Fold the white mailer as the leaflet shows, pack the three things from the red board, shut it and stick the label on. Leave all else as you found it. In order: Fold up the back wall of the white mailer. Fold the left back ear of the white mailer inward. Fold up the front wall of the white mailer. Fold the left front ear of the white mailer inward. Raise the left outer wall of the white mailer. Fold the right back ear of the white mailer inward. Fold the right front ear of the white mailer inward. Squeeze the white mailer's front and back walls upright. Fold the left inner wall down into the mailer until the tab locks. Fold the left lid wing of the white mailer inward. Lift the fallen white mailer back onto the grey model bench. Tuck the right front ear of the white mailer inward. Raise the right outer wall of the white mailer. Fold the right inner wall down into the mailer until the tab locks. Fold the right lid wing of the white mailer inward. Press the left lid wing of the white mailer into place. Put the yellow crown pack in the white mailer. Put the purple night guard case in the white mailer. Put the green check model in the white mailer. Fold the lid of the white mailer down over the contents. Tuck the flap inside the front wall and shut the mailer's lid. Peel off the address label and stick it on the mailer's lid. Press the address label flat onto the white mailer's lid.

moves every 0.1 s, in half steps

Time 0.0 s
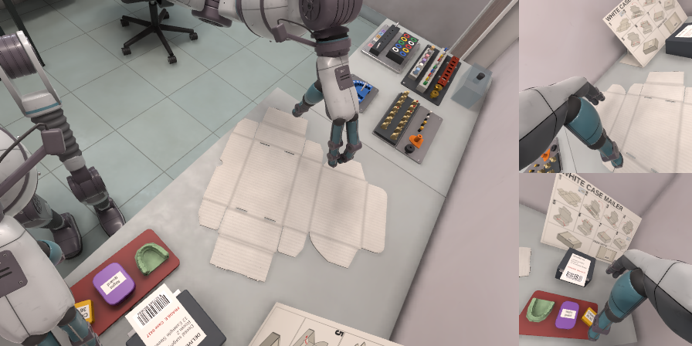C558 R457620264500600500554500416119t521486652i530630654m506630655e389657324 L553623352500600501446500584119t521514652i530370654m506370654e490623460

hold
R500490500e504490508 L500490500
R500472500498500500500e512470522 L500472500498500500500e502474504
R502450500498500498500e512450526 L502452498498500498500e502456504
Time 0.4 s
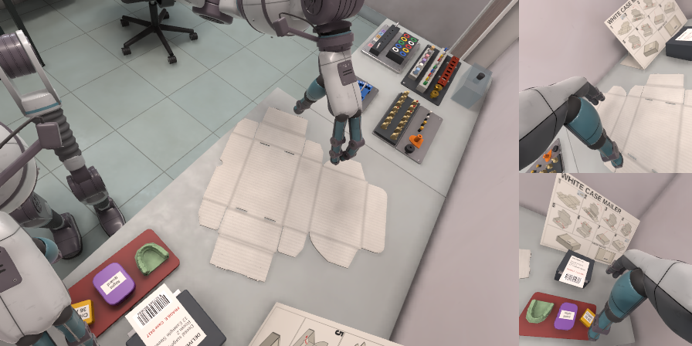C558 R457615264500600499554499416119t521486652i530630654m506630655e391654326 L553619352500600500446500584119t521514652i530370654m506370654e490621460

R500444500e504442520 L500446500e502448504
R500448500e496442514 L500448500e500446504
R498466500e486450516 L498464500e496450506
R498488500502500502500e482468516 Le494464508
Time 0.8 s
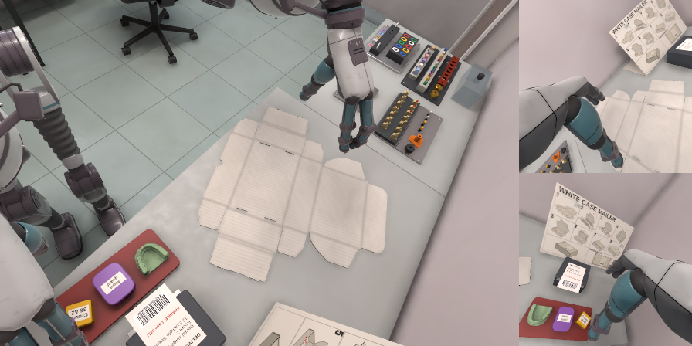C558 R457605264501600499554499416119t521486652i530630654m506630655e391642329 L553609352501600499446501584119t521514652i530370654m506370654e491609461

R500508502e488490512 L498506502502500502500
Re496504506 L500512502
hold
hold
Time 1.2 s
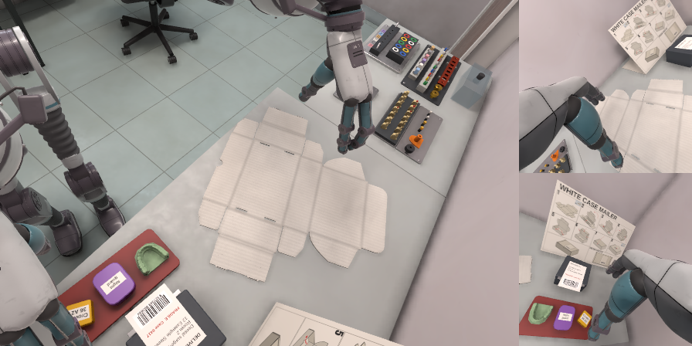C558 R457607265500600500554500416119t521486652i530630654m506630655e389641331 L553610352500600500446500584119t521514652i530370654m506370654e490607461

hold
hold
B498503502
B495506504
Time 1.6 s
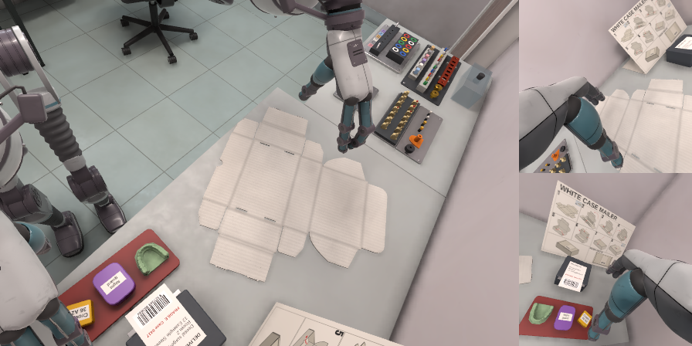C558 R457607265500600500554500416119t521486652i530630654m506630655e389641331 L553610353500600501446499584119t521514652i530370654m506370654e490607462

B493510507
B490514509
B487518511
B485521513
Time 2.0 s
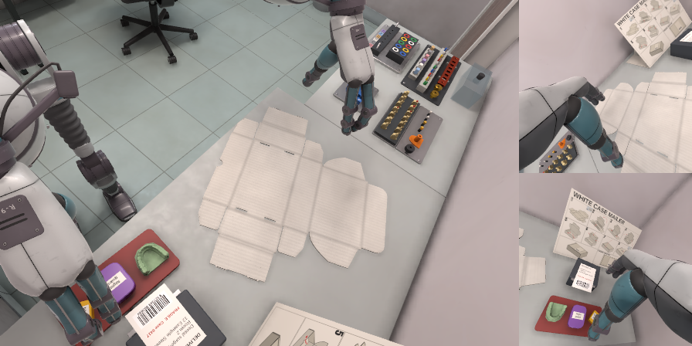C558 R463607275500600500557500418119t521486652i530630654m506630655e393641339 L557610366500600501444500583119t521514652i530370654m506370654e491607472

B483524515
B481527517
B479530519
B477532521
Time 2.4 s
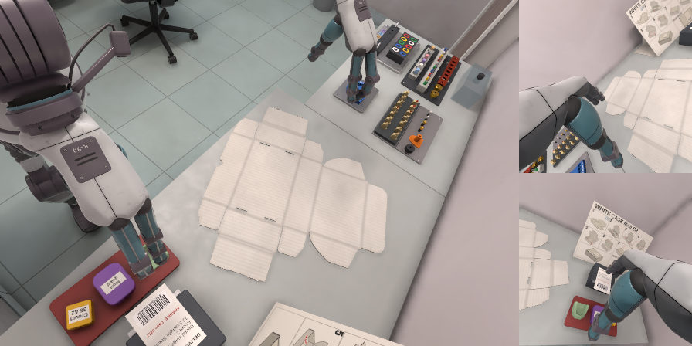C558 R474607294500600500561500421119t521486652i530630654m506630655e400641353 L563610390500600500439500580119t521514652i530370654m506370654e491607491

B475534522
B474536523
B473537524
B472538524
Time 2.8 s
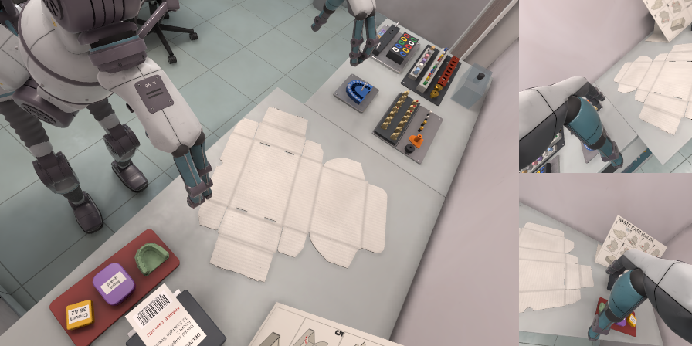C558 R487607321500600500566500425119t521486652i530630654m506630655e408641373 L568610422500600500434500575119t521514652i530370654m506370654e490607517

B472538525
B472539525
B472539525
B472539524
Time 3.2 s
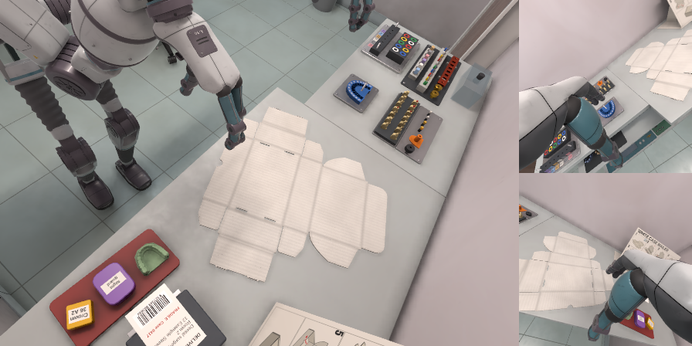C558 R498607349500600500572500430119t521486652i530630654m506630655e416641396 L572610456500600500429500570119t521514652i530370654m506370654e486607545

B472537524
B473536524
B475535523
B476533521
